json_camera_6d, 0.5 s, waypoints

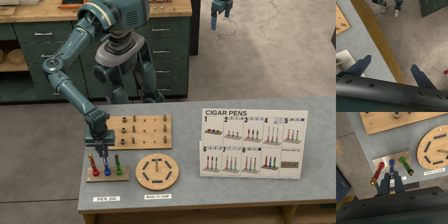R -259 168 1603, 2 70 72, 100 -3 0, 13. L 240 -417 1825, 1 68 73, 58 -60 55, 110. Base. Camera 1441, -1 -68 -74
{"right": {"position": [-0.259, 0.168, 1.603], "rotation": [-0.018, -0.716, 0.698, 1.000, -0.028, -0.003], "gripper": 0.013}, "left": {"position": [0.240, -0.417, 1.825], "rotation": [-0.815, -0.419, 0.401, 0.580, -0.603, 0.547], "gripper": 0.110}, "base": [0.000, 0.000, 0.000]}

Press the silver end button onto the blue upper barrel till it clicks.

{"right": {"position": [-0.258, 0.172, 1.601], "rotation": [-0.019, -0.738, 0.675, 1.000, -0.021, 0.006], "gripper": 0.024}, "left": {"position": [0.240, -0.415, 1.823], "rotation": [-0.815, -0.420, 0.400, 0.580, -0.605, 0.546], "gripper": 0.110}, "base": [0.000, 0.000, 0.000]}
